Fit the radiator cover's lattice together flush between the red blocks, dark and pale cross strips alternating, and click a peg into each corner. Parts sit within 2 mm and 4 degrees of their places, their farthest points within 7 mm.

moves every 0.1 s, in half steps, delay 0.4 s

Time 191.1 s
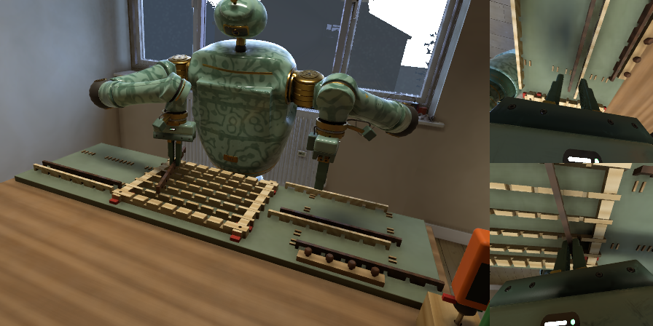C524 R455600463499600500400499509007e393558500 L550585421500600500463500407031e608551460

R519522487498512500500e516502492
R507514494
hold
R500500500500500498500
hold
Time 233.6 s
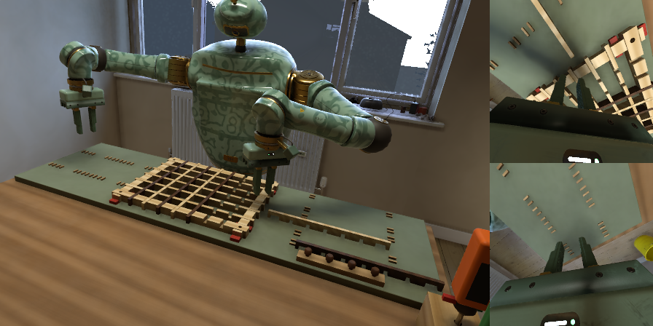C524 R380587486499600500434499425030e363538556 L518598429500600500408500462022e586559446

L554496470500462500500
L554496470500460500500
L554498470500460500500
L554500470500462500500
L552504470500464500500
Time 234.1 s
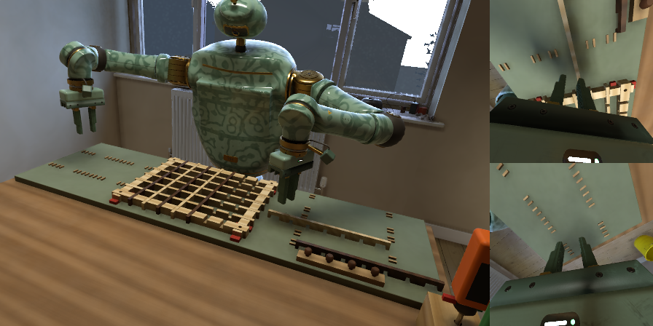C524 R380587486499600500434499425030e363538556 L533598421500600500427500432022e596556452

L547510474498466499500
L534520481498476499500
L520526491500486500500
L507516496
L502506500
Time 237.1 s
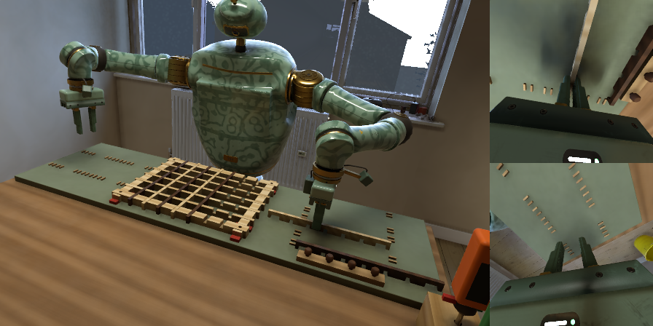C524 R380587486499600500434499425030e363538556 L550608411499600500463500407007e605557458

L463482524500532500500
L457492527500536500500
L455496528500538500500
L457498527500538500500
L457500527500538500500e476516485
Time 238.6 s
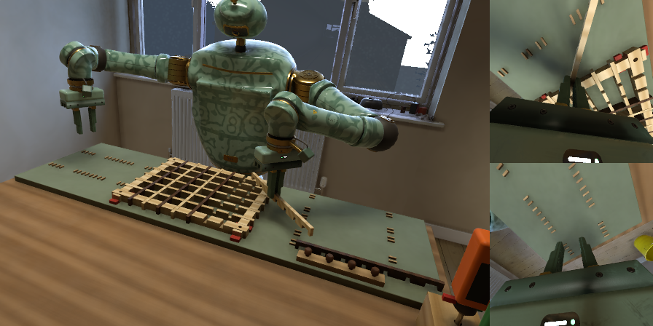C524 R380587486499600500434499425030e363538556 L523598427500600500407500463007e591559449

L455498528500538500500
L457498527500536500500
L457498527500536500500e454516491
L457500527500536502500e455518493
L459506527500534502500
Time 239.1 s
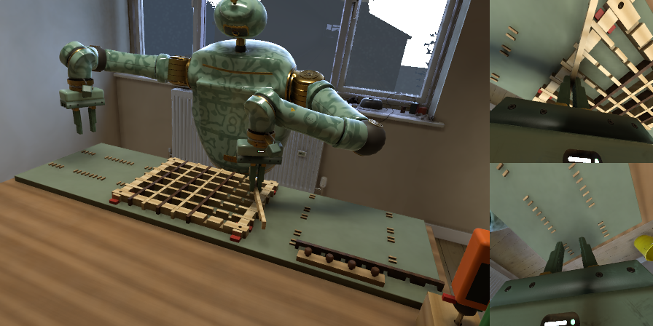C524 R380587486499600500434499425030e363538556 L511598434500600500400500496007e582561445

L465512523500532500500
L475518517500524500500
L484522510500514500500
hold
L499504502
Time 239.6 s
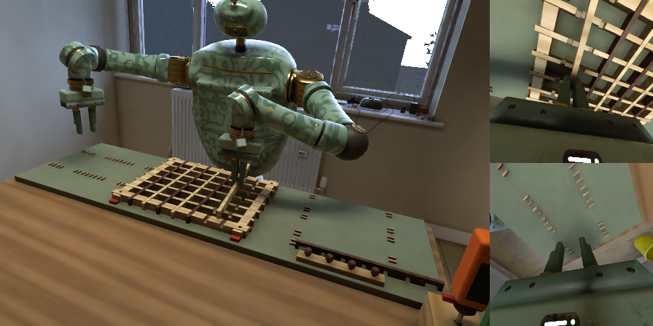C524 R380587486499600500434499425030e363538556 L500599441500600500404500528007e571564443

hold
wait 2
L500502500
L500504502
L500506502
L500508502
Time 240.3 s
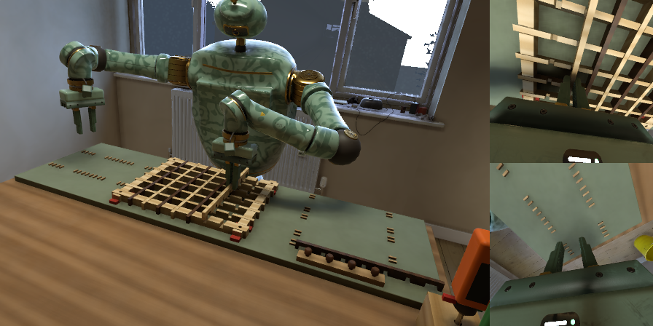C524 R380587486499600500434499425030e363538556 L497602443500600500407500537007e567568443

L500510500
L500512500
L502514500
L500514500
L500512500
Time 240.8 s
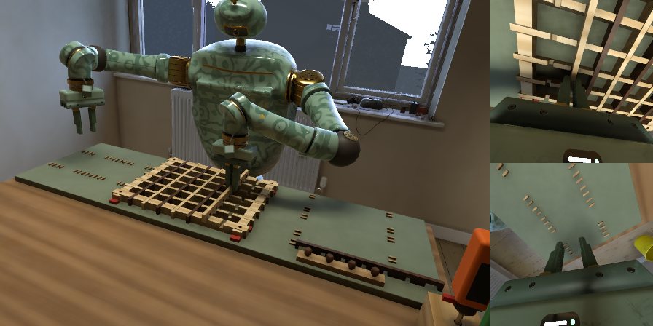C524 R380587486499600500434499425030e363538556 L497604443500600500407500537007e567569443

L500514500
L500516500
L500514500
L500514500
L500512500500500500500
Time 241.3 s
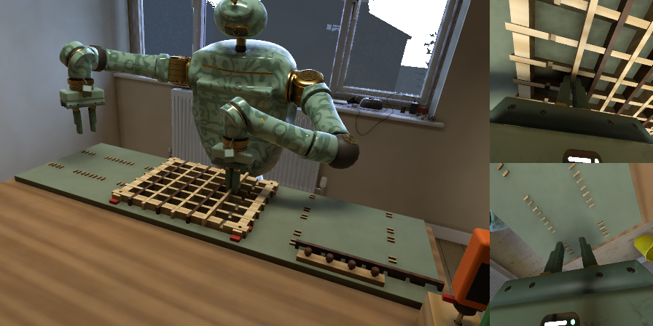C524 R380587486499600500434499425030e363538556 L497607443500600500407500537007e567571444

hold
hold
L500508500500500500512
L500504500
L500502500
L500492502
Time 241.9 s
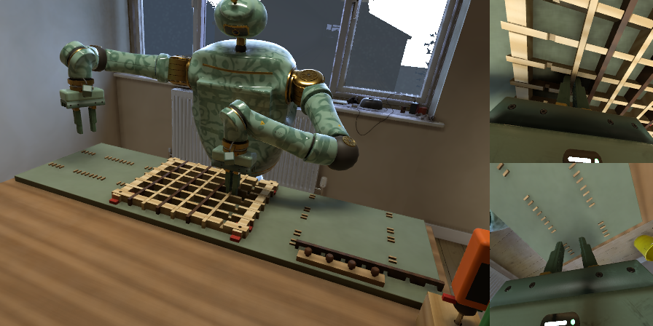C524 R380587487499600500434499425030e363538556 L497608443500600500407500537007e567573445

L500478502
L503464497500498500500e500476492
L518454483500488500500
L535454468500476500494
L549470457500468500500
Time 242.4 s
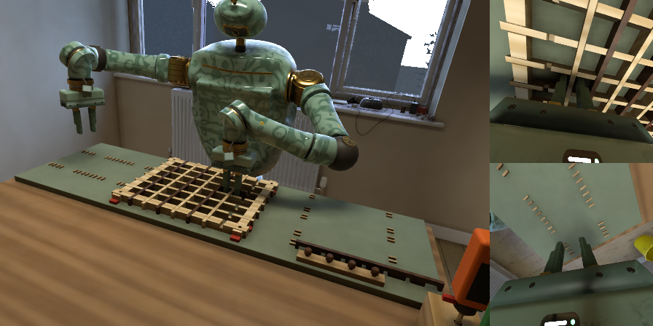C524 R380587487499600500434499425030e363538556 L497608443500600500407500537019e567573445

L556486451500464500500
L559494446500460500500
L559496446500460500500
L559498446500460500500
L559498446500460500500e536498514
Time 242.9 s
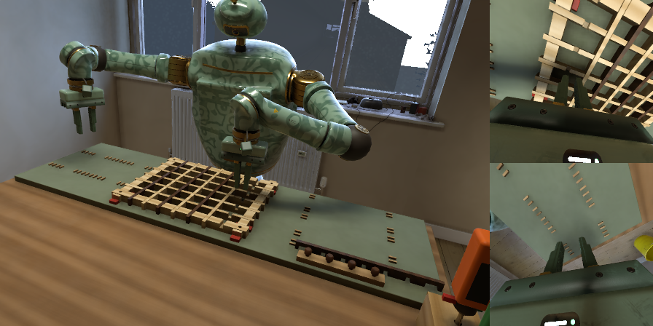C524 R380587486499600500434499425030e363538556 L505599436500600500402500519013e573564443

L559498446500462498500
L559498448500462498500
L559498446498460500500
L557498447498460500500
L557498449500462500500
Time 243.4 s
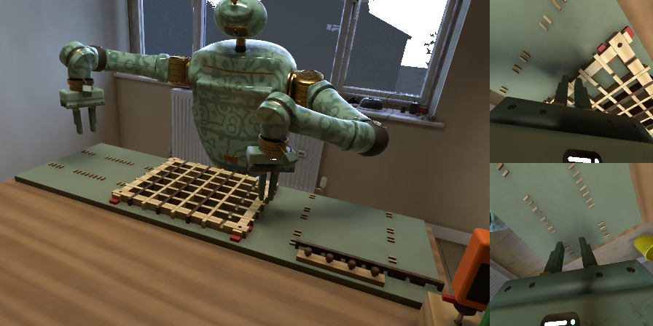C524 R380587486499600500434499425030e363538556 L520598421499600500401499483013e585562447

L557498449500462500500
L559498446500460498500
L559496446500460498500
L559496446498460500500
L557498447498462500500
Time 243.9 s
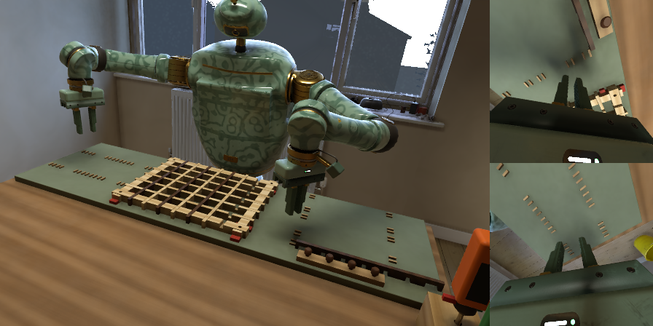C524 R380587486499600500434499425030e363538556 L536598407499600500414499449013e592560450

L557498449500462500500
L557500449500462498500
L555504449498462499500
L550510452498466499500
L533518467498476500500
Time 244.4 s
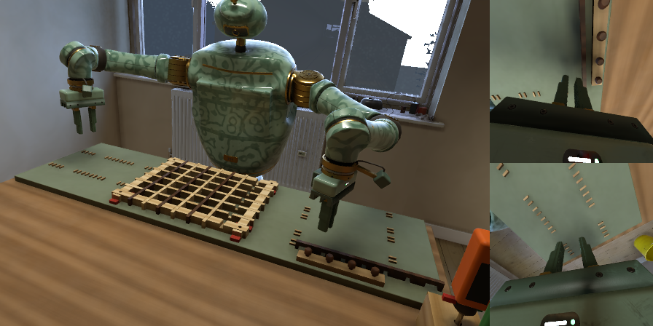C524 R380587486499600500434499425030e363539556 L551597393499600500437499422013e594558450

L518524483500486500500
L507518494
hold
hold
hold
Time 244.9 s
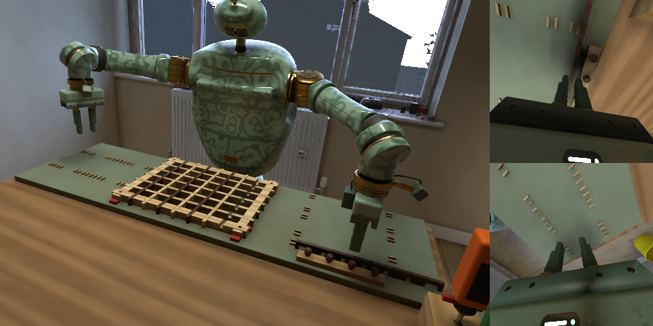C524 R380587486499600500434499425030e363538556 L563600382499600500462499407013e590557448

L500504500
L500510500
L500518502
L500522502
L500522502
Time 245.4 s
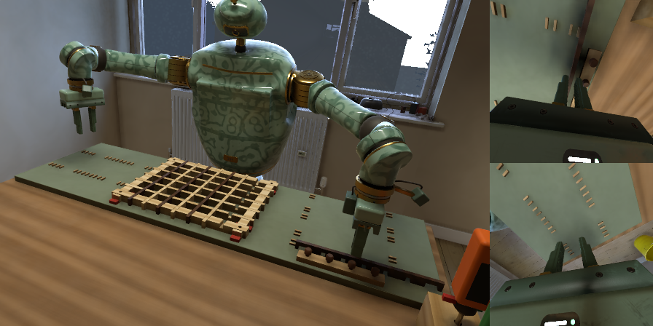C524 R380587486499600500434499425030e363538556 L563602381499600500463500407013e590558448

L500520500
hold
hold
hold
L500500502500500500487
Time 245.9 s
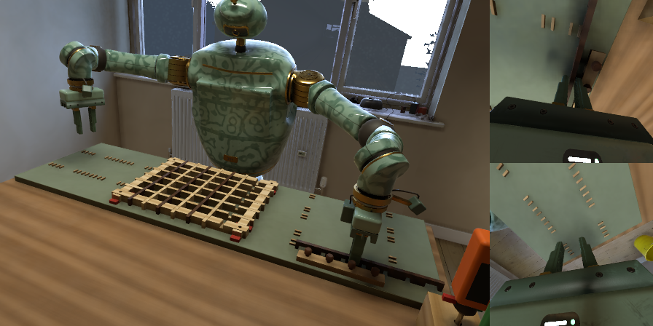C524 R380587486499600500434499425030e363539556 L563607381499600500463500407013e590560448

hold
hold
hold
L500490502
L500476502
L497460505498502500500
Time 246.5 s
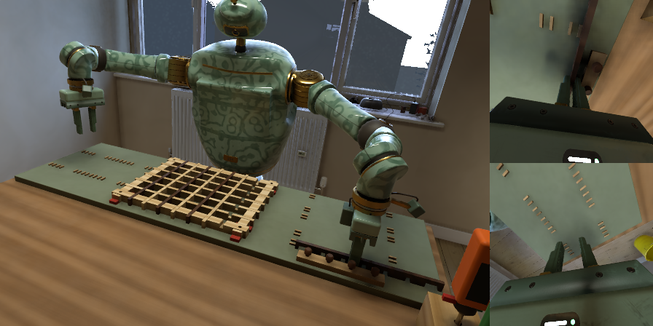C524 R380587486499600500434499425030e363538556 L563608381499600500463500407007e589561448

L489452513498510499500
L477458524500518500500
L466474537502528500500
L458486546502534500500
L452494549500538500500
L452498549500538502500
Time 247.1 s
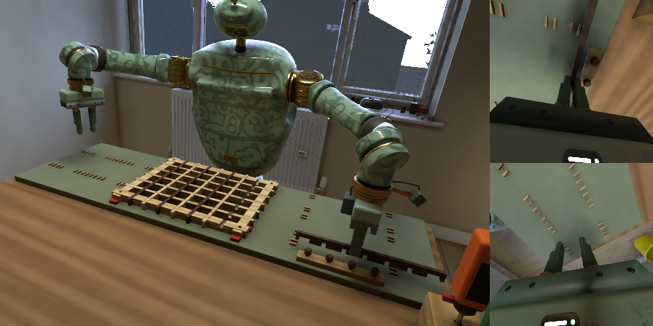C524 R380587486499600500434499425030e363538556 L562601382499600499460499408007e591558449

L452500549502538501500
L454500549502538500500
L452500549500538500500
L453500551500536502500
L455498550502536501500
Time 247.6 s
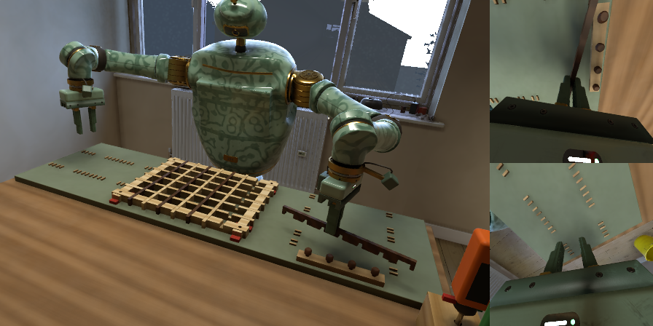C524 R380587486499600500434499425030e363539556 L551598393500600499435499424007e594558451

L454498549502538500500
L452498547500538500500
L452500549500536500500
L454500549500536500500
L454498549502538501500
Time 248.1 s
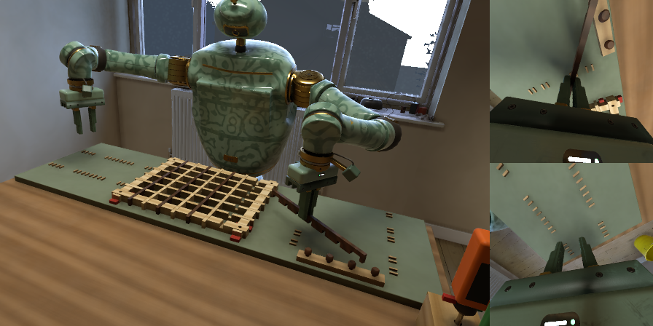C524 R380587486499600500434499425030e363538556 L539598406500600500413499450007e594559451

L454498549502538501500e477512491
L454498549500536500500e475514492
L454498549500536500500
L454498549500538500500
L454500549500538500500
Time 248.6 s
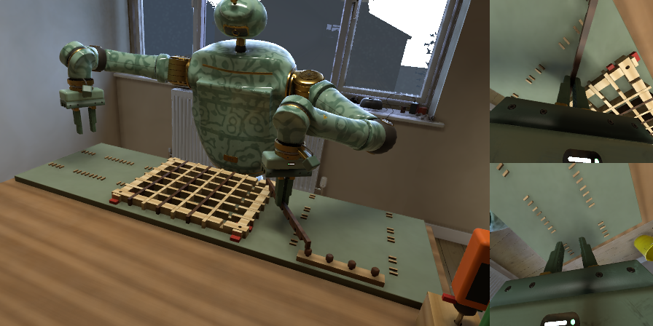C524 R380587486499600500434499425030e363538556 L527598419500600500402500483007e590561449

L456502548500536500500
L458506546502532500500
L466514535502526501500
L479522522500518502500
L491520513
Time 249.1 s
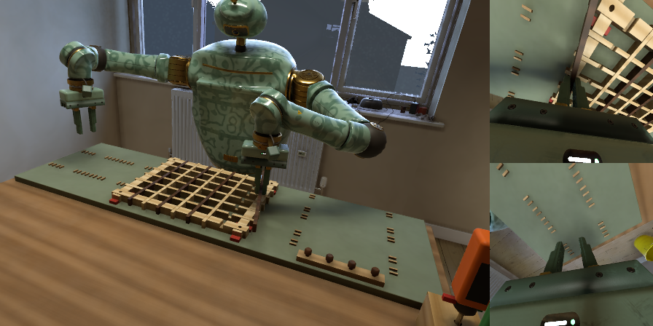C524 R380587486499600500434499425030e363538556 L515598431500600500401500517007e583563446

L495510505500502500500
L499502502
hold
hold
hold
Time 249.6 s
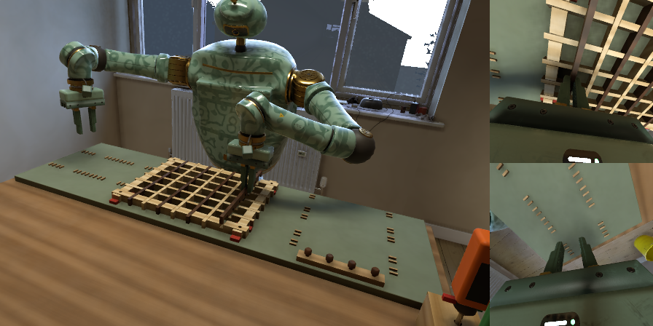C524 R380587486499600500434499425030e363538556 L507602439500600500407500536007e577567445

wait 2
L500502500
L500506500
L500510502
L500510502
L500510502
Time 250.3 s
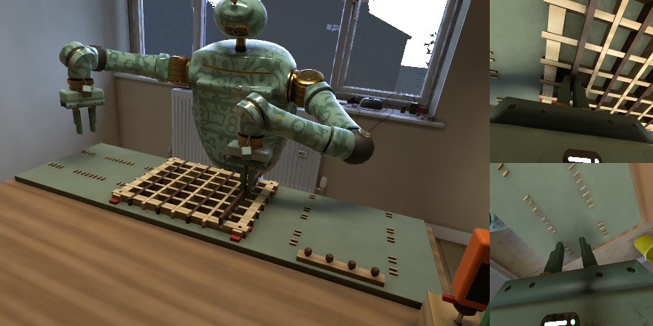C524 R380587486499600500434499425030e363538556 L507603439500600500407500537007e576568445

L500512502
L502514501500502500500
L502514501e500520506
L500514502
L500516502
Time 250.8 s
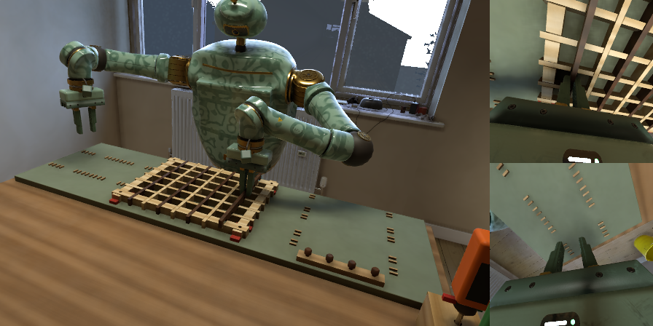C524 R380587487499600500434499425030e363538556 L507605439500600500407500537007e576569446

L500516502
L500514502
L500510502
hold
hold
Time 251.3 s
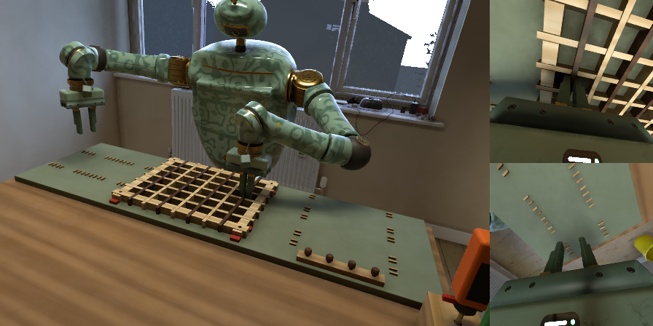C524 R380587486499600500434499425030e363538556 L507608439501600500407501537007e576573447

L500506502502500501512
L500504502
L500498500
L500492500
L500480500
L503466497
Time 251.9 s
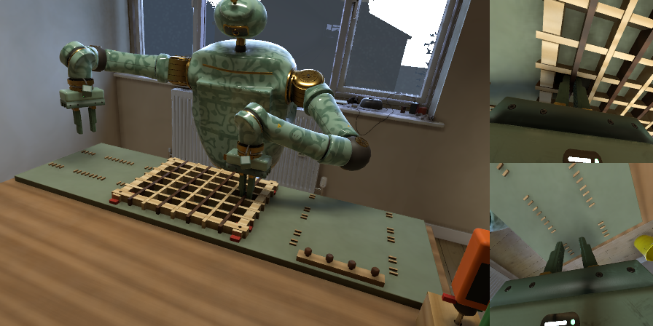C524 R380587487499600500433499425030e363539556 L507609439501600500407501537020e576574447

L515454478
L527452452498500500510
L540464428
L550478413
L555490406
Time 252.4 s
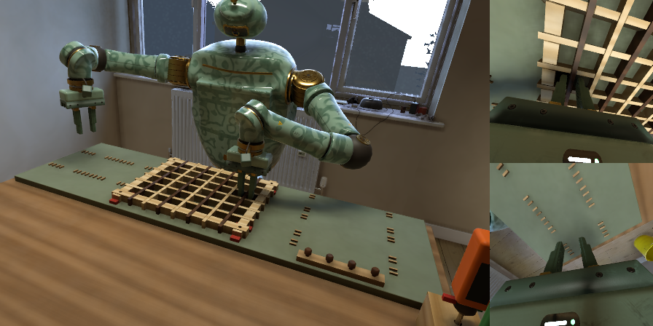C524 R380587486499600500434499425030e363538556 L507605439500600501407500537019e577571446

L555494406
L554494404
L554492404
L554494404
L552496404
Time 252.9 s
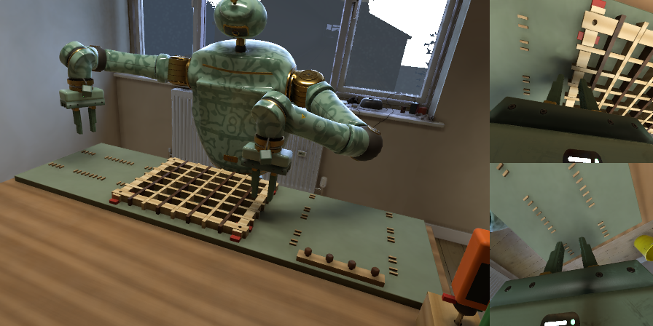C524 R380587486499600500434499425030e363538556 L518597420499600500407499537029e582565446

L551502409
L546508418
L532518447
L516524471
L506518490
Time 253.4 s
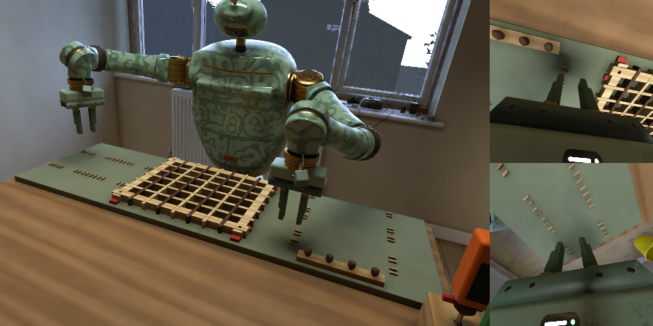C524 R380587486499600500434499425030e363538556 L532596395499600501407499537029e579565445

L501506498
hold
hold
L500510500
L500520502
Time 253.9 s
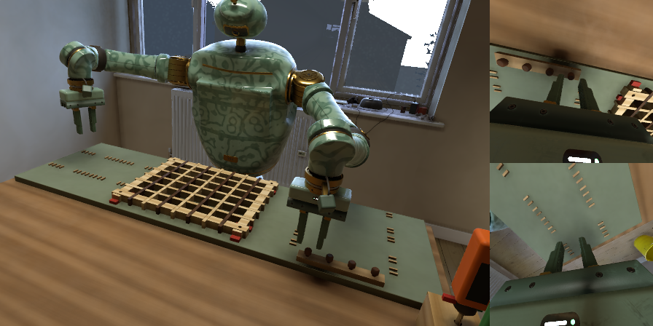C524 R380587486499600500434499425030e363538556 L539600382499600500407499537029e572566443

L500524502
L500518500
L500510500
hold
L500500502
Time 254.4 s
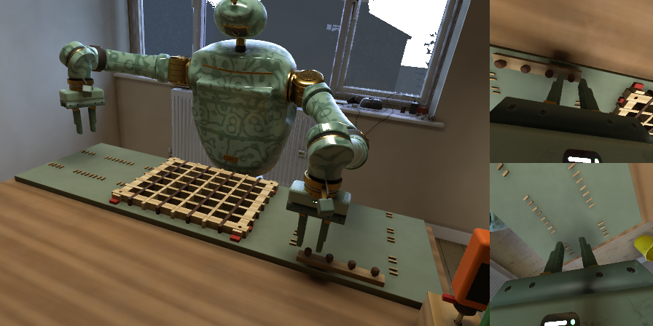C524 R380587486499600500434499425030e363538556 L539602382499600500407499537029e572567444

L500500502500500500471
hold
hold
hold
L500496502
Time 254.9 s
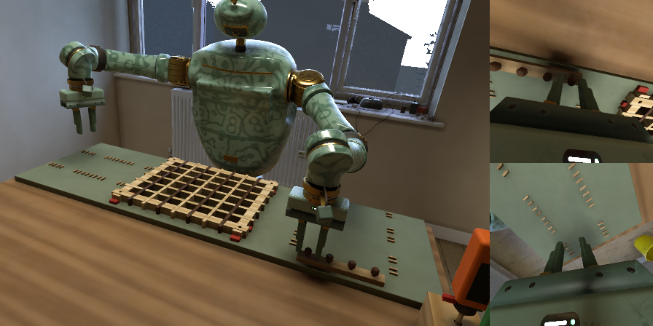C524 R380587486499600500434499425030e363538556 L539605382499600500407499537029e572569444

L500482502
L499466502
L485454516
L472454536
L451466560
L434482581
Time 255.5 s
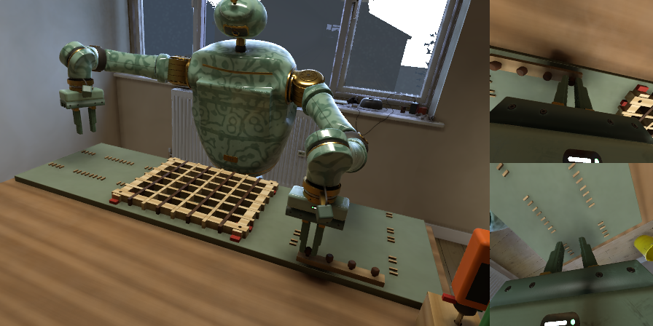C524 R380587486499600500434499425030e363538556 L539604382499600500407499537013e572568444

L426494591
L424498591
L424498591
L424498591
L424498593
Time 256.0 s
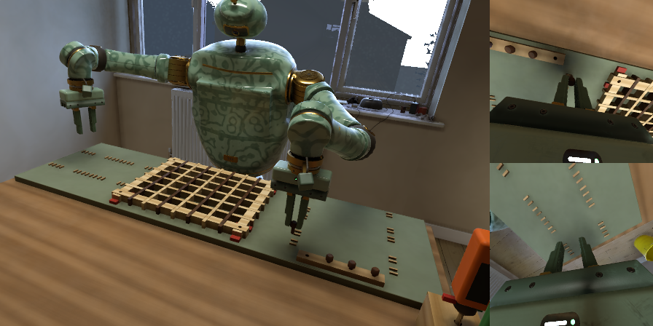C524 R380587486499600500434499425030e363538556 L529595393500600499407500537013e576564444

L424500593
L424498591
L424498591e446494489
L424498591e437494489
L424498591500500500500e430492491
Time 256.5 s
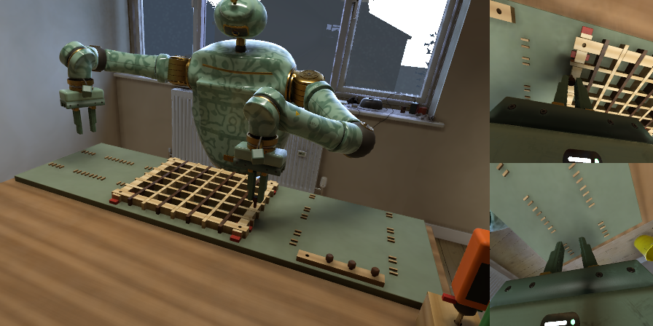C524 R380587486499600500434499425030e363538556 L510594417500600499407500537013e574562443

L426498591e424490494
L426498591
L426498591
L425498589
L425498589
